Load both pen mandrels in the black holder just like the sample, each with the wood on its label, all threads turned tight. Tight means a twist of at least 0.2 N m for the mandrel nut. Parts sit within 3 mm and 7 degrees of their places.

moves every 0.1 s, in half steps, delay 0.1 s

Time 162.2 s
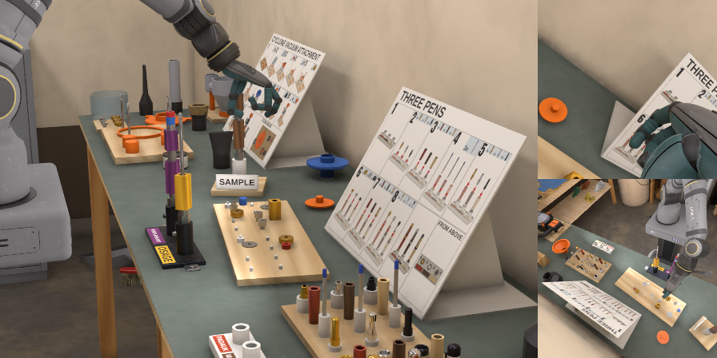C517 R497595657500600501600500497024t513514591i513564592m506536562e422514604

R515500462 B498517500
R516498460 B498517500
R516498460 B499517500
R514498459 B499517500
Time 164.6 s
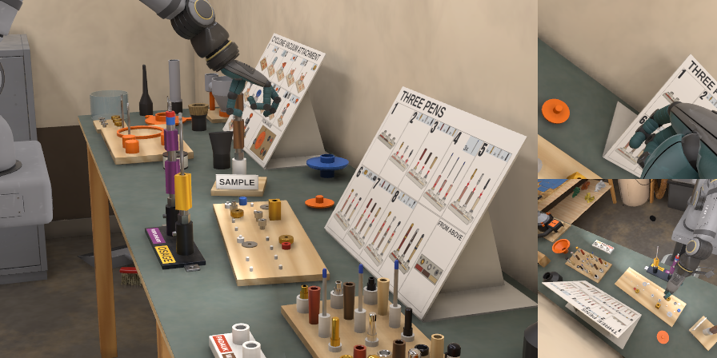C517 R497595658500600501600500497024t513514591i513564592m506536562e408509630

R517500456 B499519500
R517500456 B498519500
R517500456 B498519500
R517498456 B498519500
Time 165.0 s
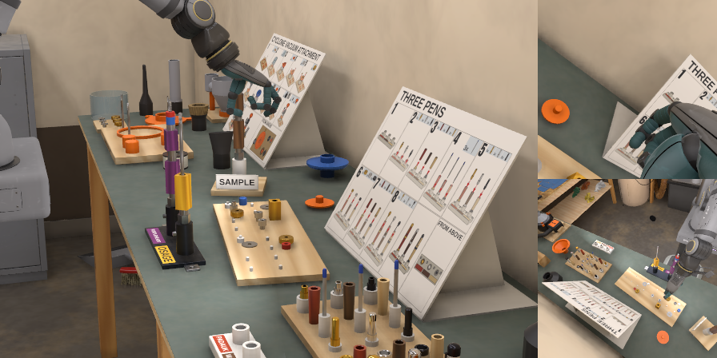C517 R497595658500600501600500497024t513514591i513564592m506536562e407509633

R518498457 B499519500
R517500458 B499518500
R517500458 B498518500
R517500456 B498518500
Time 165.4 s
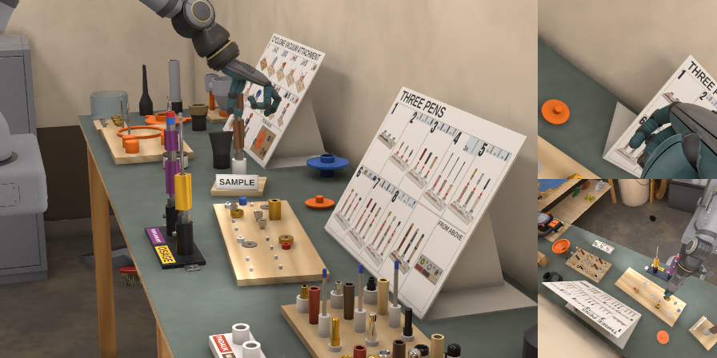C517 R497595658500600500600500497024t513514591i513564592m506536562e405509638

R516498457 B498519500
R516500457 B499518500
R517500458 B499518500
R516500457 B499518501
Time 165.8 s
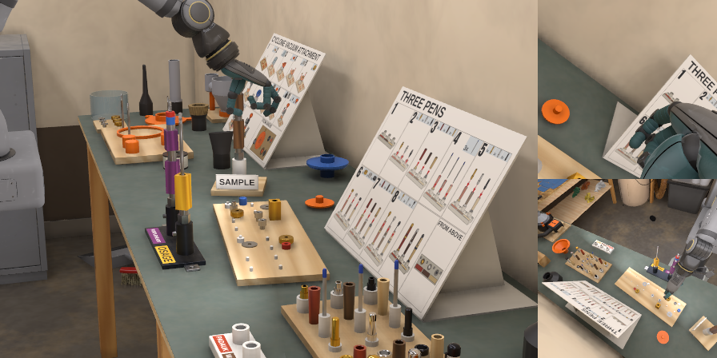C517 R497595658500600500600500497024t513514591i513564592m506536562e404509642

R517500458 B498518501
R515500462 B498517500
R516500460 B498517500
R516498460 B499517500
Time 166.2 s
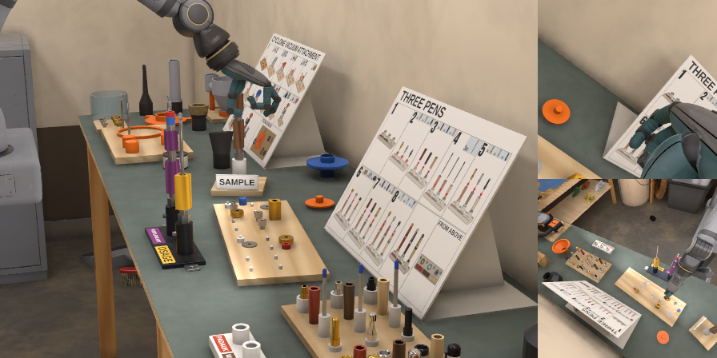C517 R497595659500600500600500497024t513514591i513564592m506536562e403510645

R515500462 B499517500
R515500462 B499517500
R514500463 B498516500
R514498463 B498516500
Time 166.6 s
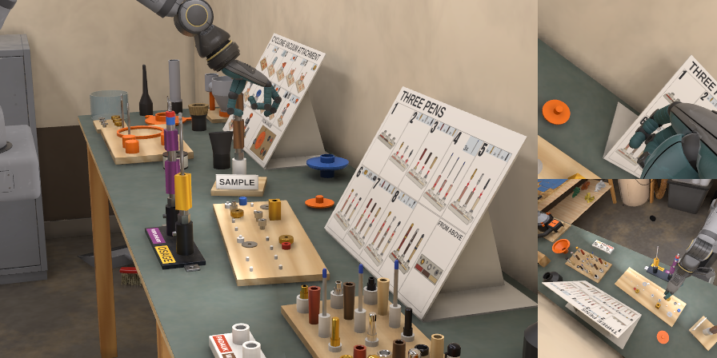C517 R497595659500600500600500497024t513514591i513564592m506536562e402511649

R514498463 B498516500
R514500463 B499516500
R514500466 B499515500
R513500465 B499514500
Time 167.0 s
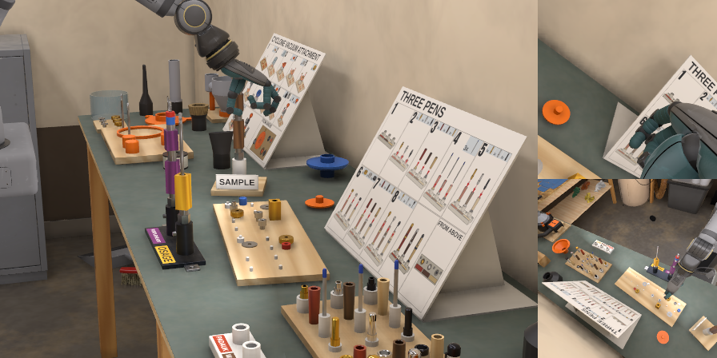C517 R497595659500600500600500497024t513514591i513564592m506536562e401512651

R513500465 B499514500
R511500466 B499514500
R513500468 B499514500
R513498468 B498514500
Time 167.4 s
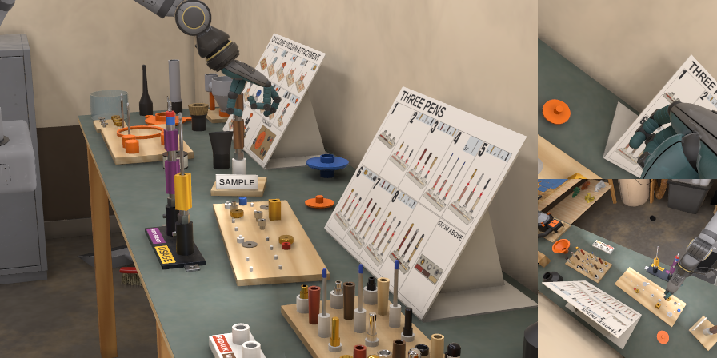C517 R497595659500600501600500497024t513514591i513564592m506536562e401513654

R512498469 B499514500
R511500471 B499513500
R512500472 B499512500
R511500471 B499512500
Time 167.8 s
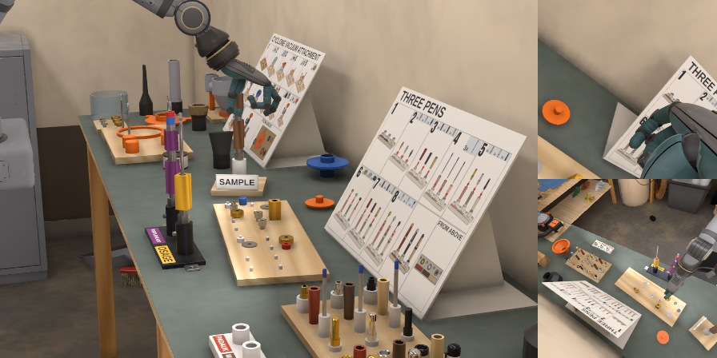C517 R497595659500600500600500497024t513514591i513564592m506536562e400515656

R510498473 B499512501
R511500474 B499512501
R510500475 B499511500
R510500475 B499510500
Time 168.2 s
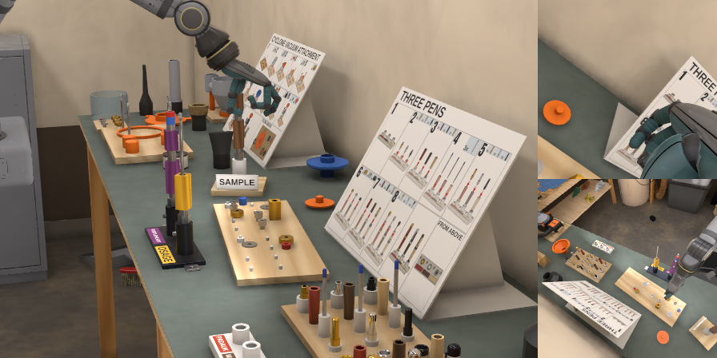C517 R497595659500600500600500497024t513514591i513564592m506536562e399517659

R509500477 B499510500
R509500477 B499510500
R508498479 B499510500
R508500479 B499509500
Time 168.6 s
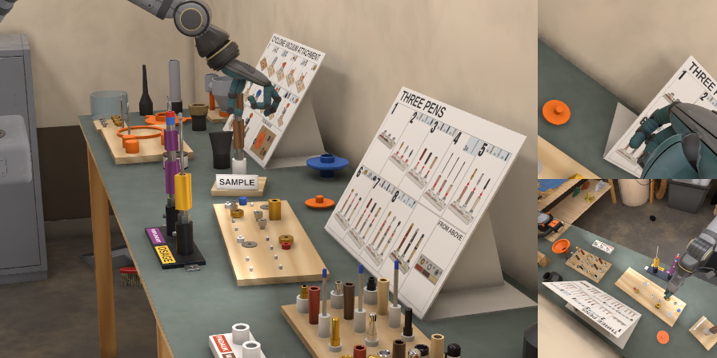C517 R497595659500600501600500497024t513514591i513564592m506536562e399518660

R508500479 B499508500
R507500480 B500508500
R507500483 B500508500
R508498486 B499507500
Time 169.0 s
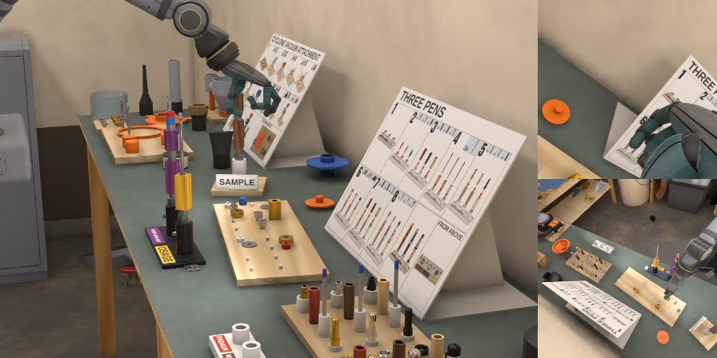C517 R497595659500600501600500497024t513514591i513564592m506536562e398519661

R506500485 B499506500
R504500483 B499506500
R505500486 B500506500
R505498489 B500506500
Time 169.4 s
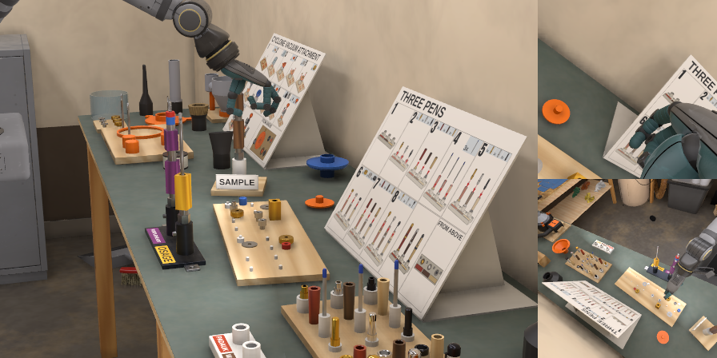C517 R497595659500600501600500497024t513514591i513564592m506536562e398520663

R505498489e501506488 B500505500
R505500489e503508490 B499504500
R504500491e501506491 B499504500
R503500492e502504494 B500504500
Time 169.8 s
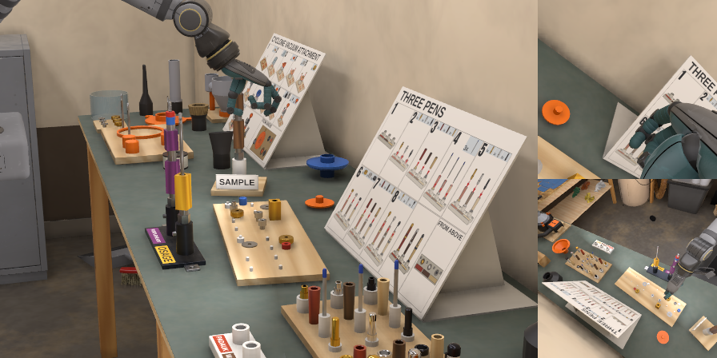C517 R497595658500600501600500497024t513514591i513564592m506536562e397521663

R502500494
R502500494 B500502500
R503500492
B500502500
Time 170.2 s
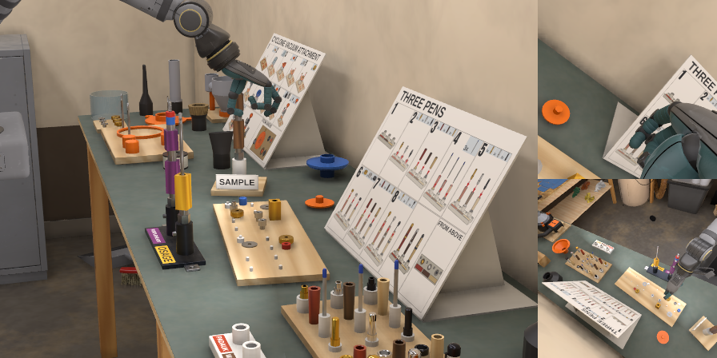C517 R497595658500600501600500497024t513514591i513564592m506536562e397522663

hold
R501500498
hold
hold
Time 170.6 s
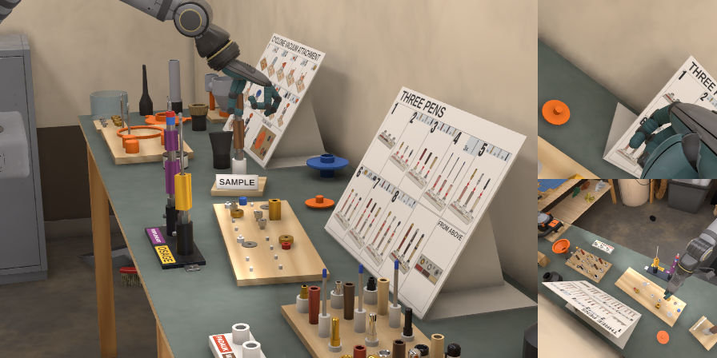C517 R497595659500600500600500497024t513514591i513564592m506536562e398522664

hold
R502504501500502500500
R503522507500512500500
R506548516500524500500
R507572525500536500500
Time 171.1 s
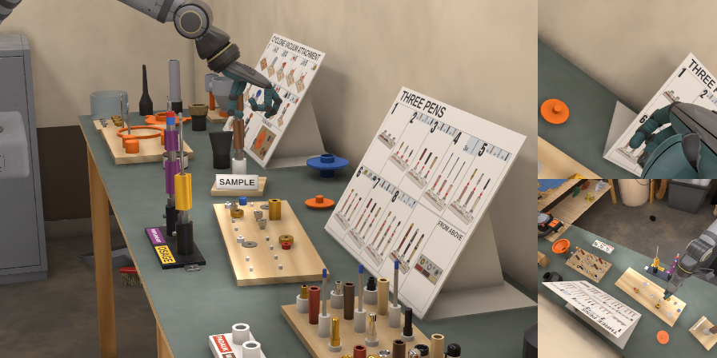C517 R497597659500600501600500494024t513514591i513564592m506536562e398522664

R510586531500542500500
R510590531500546500500
R510590531498546499500
R511590530497546500500
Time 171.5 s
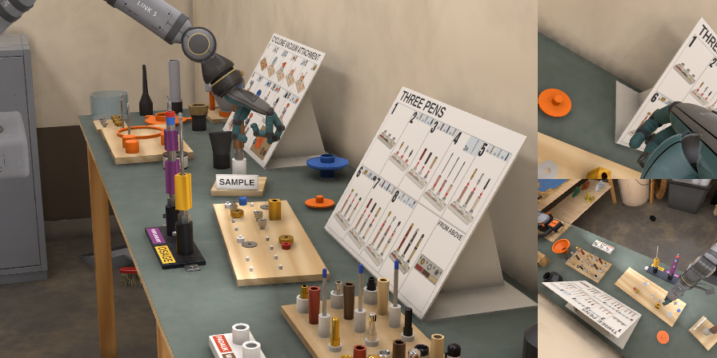C517 R499611664500600501596501471024t513514591i513564592m506536562e404525675

R512590531497546500500
R512588531498546499500
R511584530498544499500
R507572525498538499500
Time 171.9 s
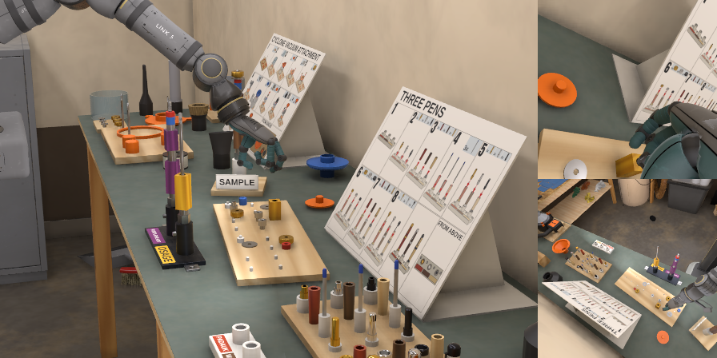C517 R501628669500600501583501444024t513514591i513564592m506536562e412539693

R505558521498530499500
R504536512498518499500
hold
hold
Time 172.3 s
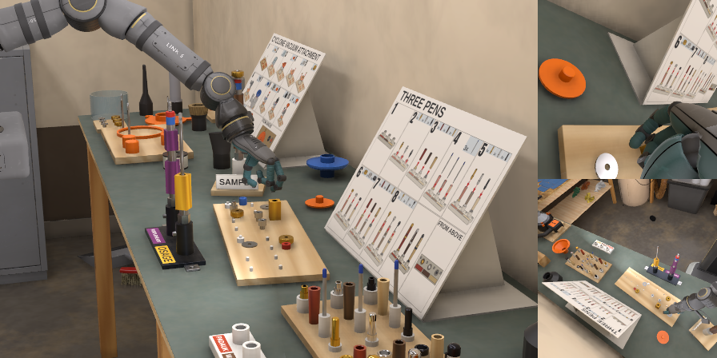C517 R502635672500600500575500434024t513514591i513564592m506536562e414546698

hold
hold
hold
R500500500
R497500500
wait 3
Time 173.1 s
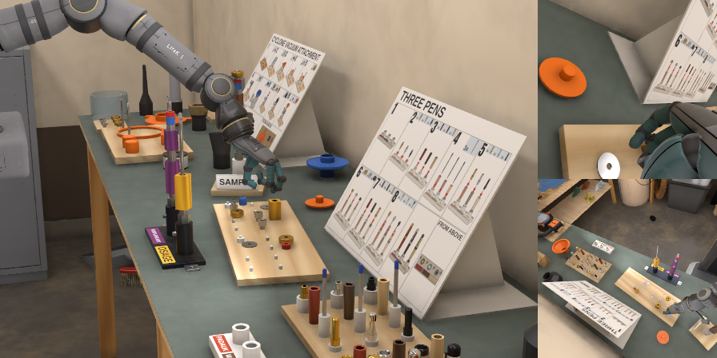C517 R501635672500600500575500434024t513514591i513564592m506536562e414547699

hold
R507520490
R513538485
R514548483
R511540488
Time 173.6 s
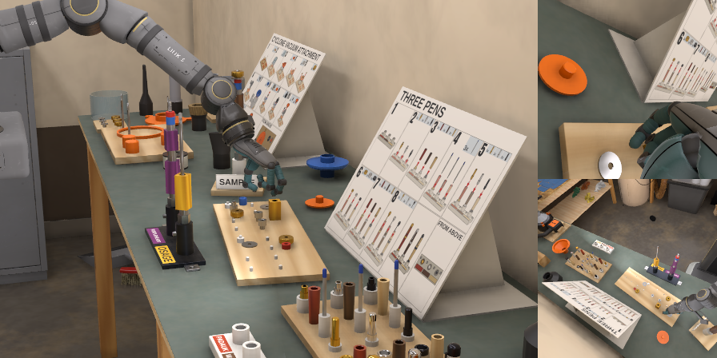C517 R502639671500600500575500434024t513514591i513564592m506536562e416551697

R505526493
hold
hold
hold
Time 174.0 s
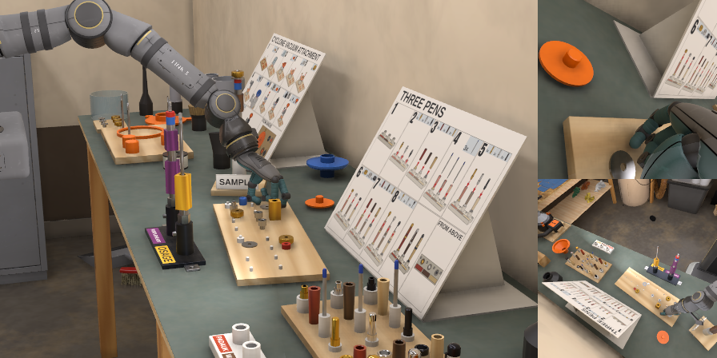C517 R503643670500600500575500434024t513514591i513564592m506536562e417554696

Rt500503500i500497500
Rt501505500i501495500
hold
Ri501495500
Ri500495500
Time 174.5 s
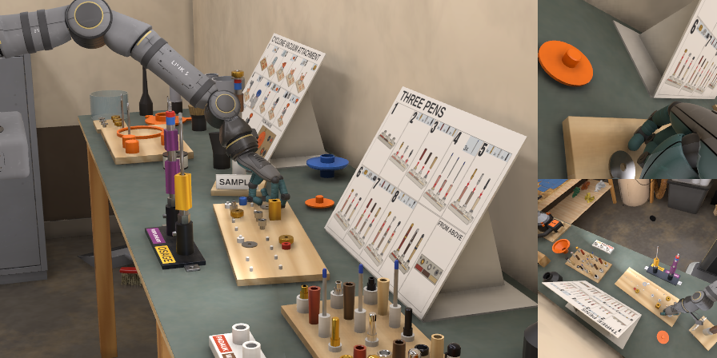C517 R503643670500600500575500434018t514518591i514560591m506536562e417554696

Rt500502500i500495500
Rt500503500i500495500
Rt500504500i500495500
Rt500501499i500499499
Rt500503498i501496498m500500498
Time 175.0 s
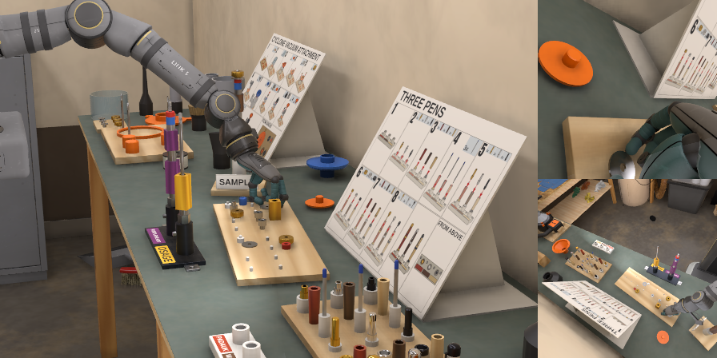C517 R504643670500600500575500434013t514520591i514555592m506536562e417554696

R500502500t500505497i501495497m500500497
Rt500505498
Rt500504498m500500497
Rm500500497
hold
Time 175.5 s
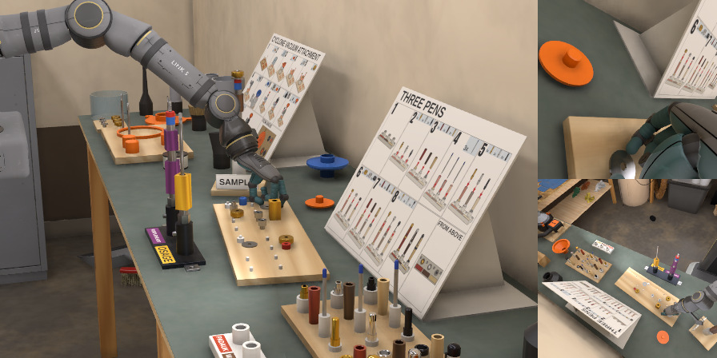C517 R503643670500600500575500434013t514520591i514556592m506536559e417554697

Rm500500497
hold
R500498500
R500494500m500500498
R501486498
R501478498
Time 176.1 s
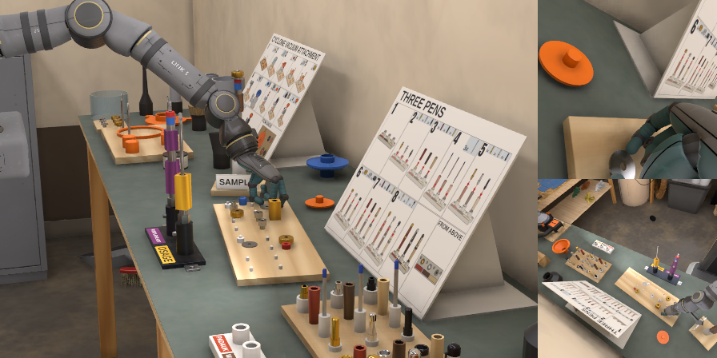C517 R503643670500600500575500434013t514520591i514556592m506536555e417554697

R500464497m500501499
R493448495
R482426487
R469406475
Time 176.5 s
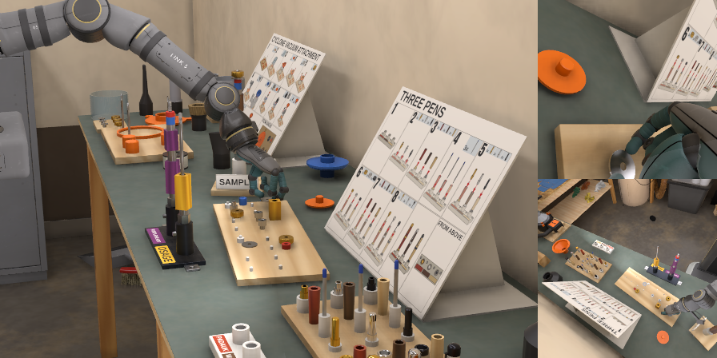C517 R503638669500600500575500434013t515520591i514556592m506537553e416550696

R455392463500498500500
R444386455
R439386452500496503500
R435386449
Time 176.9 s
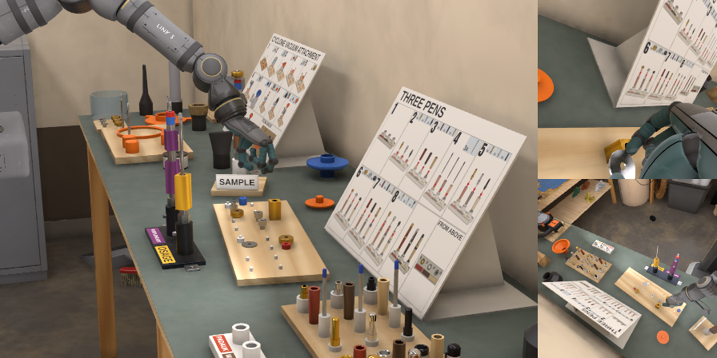C517 R497622664501600500575499434014t515520591i514556592m506537553e410535695

R437386448500496503500
R437386448
R435388447
R433390445500498500500
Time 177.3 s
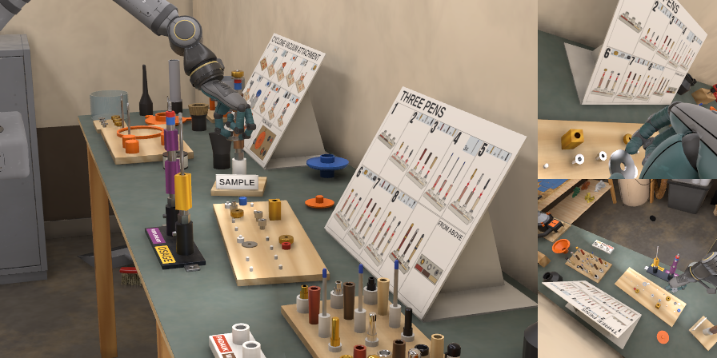C517 R487603656500600500577500436014t515520591i514556592m506537553e398519690

R427398441500496500500
R420410436
R418428432
R418450432500498503500
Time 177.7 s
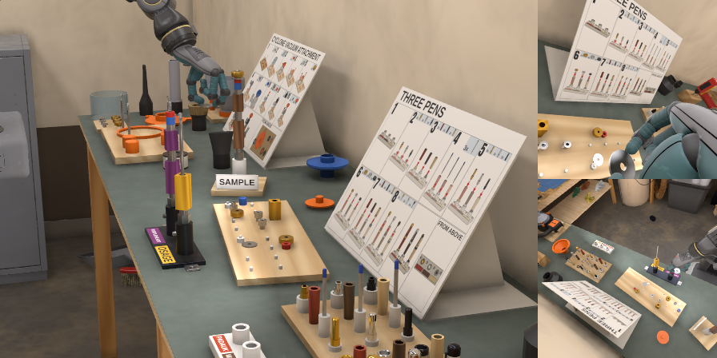C517 R475586646501600500578499437014t515520591i514556592m506537553e384508684

R428468442
R441484451
R460492467
hold
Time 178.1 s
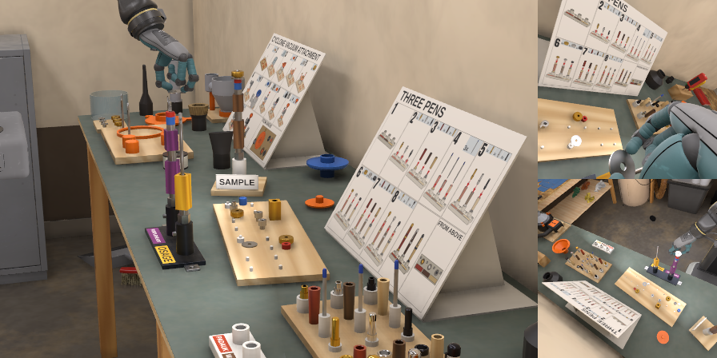C517 R461579636500600500578500438014t515520591i514556592m506537553e372504680

hold
hold
hold
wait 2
R502500501500498500500
